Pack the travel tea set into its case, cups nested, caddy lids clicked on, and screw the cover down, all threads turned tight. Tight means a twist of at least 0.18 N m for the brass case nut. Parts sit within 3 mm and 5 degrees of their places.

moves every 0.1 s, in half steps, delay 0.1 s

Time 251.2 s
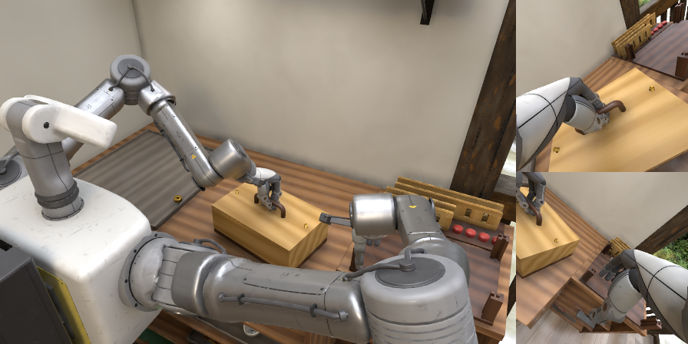C536 R557676415500600500542500591070t512508634i525594636m506594635r489594631e537593312 L506688473508599493432501427000t519450632i523441635m507446633r489447631e414604502

Li503500500
Lm500499500r500499500
L497498497500502500500t500500499i500500499m500499500r500498500
Lt500502500i500498499m500497500r500497500
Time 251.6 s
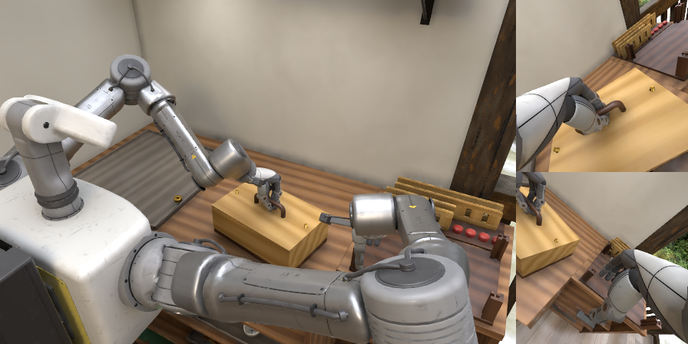C536 R557676415500600500542500591070t512508634i525594636m506594635r489594631e537593312 L506688473508599493432501427000t518453632i524440636m507445633r489446631e414604502

Lt499508501i500493500m500492501r500491500
Lt498513501i501489500m500489501r500489500
L497498500t497516502i501488501m500486502r500485500
L497498500501502499500t497515501i501489500m500486501
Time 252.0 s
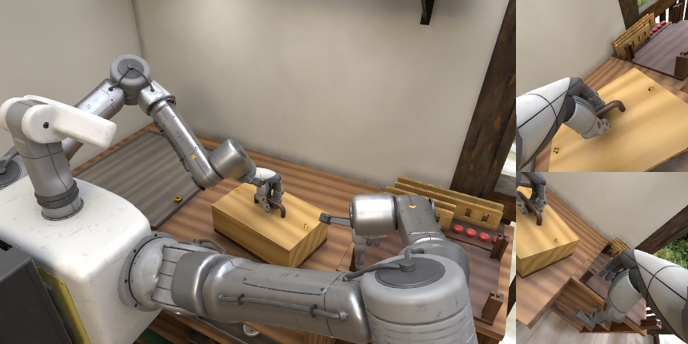C536 R557676415500600500542500591070t512508634i525594636m506594635r489594631e537593312 L506688473508599493432501427012t517462633i524431635m507436634r489436631e414604502

Lt498514500i500489500m500486501r500488500
Lt498509500i500493500r500490500
Li500497500
L497496500
